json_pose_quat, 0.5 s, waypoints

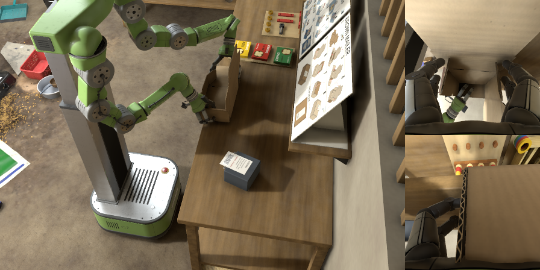R 450 76 815, 57 -2 -82, 3 100 0, 6, tips 19 -13 128, 18 9 127, -18 9 129, -18 -12 129. L 459 364 835, -1 -63 -77, 100 -3 1, 106, tips 18 63 146, 18 -59 146, -18 -75 146, -18 69 147. Base. Camera 740 -1252 2286, -16 63 -76, 98 21 -4
{"right": {"position": [0.450, 0.076, 0.815], "rotation": [0.301, 0.014, 0.953, -0.004], "gripper": 0.006, "thumb": [0.019, -0.013, 0.128], "index": [0.018, 0.009, 0.127], "middle": [-0.018, 0.009, 0.129], "ring": [-0.018, -0.012, 0.129]}, "left": {"position": [0.459, 0.364, 0.835], "rotation": [0.238, 0.676, 0.656, -0.237], "gripper": 0.106, "thumb": [0.018, 0.063, 0.146], "index": [0.018, -0.059, 0.146], "middle": [-0.018, -0.075, 0.146], "ring": [-0.018, 0.069, 0.147]}, "base": [0.000, 0.000, 0.000]}

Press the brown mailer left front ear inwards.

{"right": {"position": [0.451, 0.076, 0.815], "rotation": [0.301, 0.013, 0.953, 0.001], "gripper": 0.000, "thumb": [0.019, -0.010, 0.126], "index": [0.018, 0.004, 0.124], "middle": [-0.018, -0.001, 0.123], "ring": [-0.018, 0.000, 0.122]}, "left": {"position": [0.458, 0.363, 0.835], "rotation": [0.212, 0.684, 0.664, -0.214], "gripper": 0.052, "thumb": [0.018, 0.041, 0.148], "index": [0.018, -0.026, 0.145], "middle": [-0.018, -0.037, 0.150], "ring": [-0.018, 0.032, 0.147]}, "base": [0.000, 0.001, 0.000]}
